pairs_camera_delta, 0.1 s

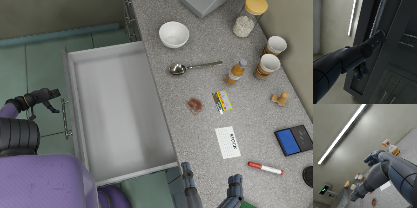R 104 137 452, 20 -85 49, 95 29 12, 83, tips 17 -11 104, 26 92 107, 7 92 107. L -469 -56 1142, 48 -34 81, -78 25 57, 0, tips 98 -41 46, 26 -23 78, 7 -23 78. Camera 1837, 7 -40 -91

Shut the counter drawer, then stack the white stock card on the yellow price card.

R: position x=+0 y=+0 z=+0 rotation rx=+0.1 ry=+0.0 rz=+0.0 | L: rotation rx=-0.1 ry=-0.2 rz=+0.1 thumb thumb_x=+0 thumb_y=+0 thumb_z=+0 index index_x=+0 index_y=+0 index_z=+0 middle middle_x=+0 middle_y=+1 middle_z=-1
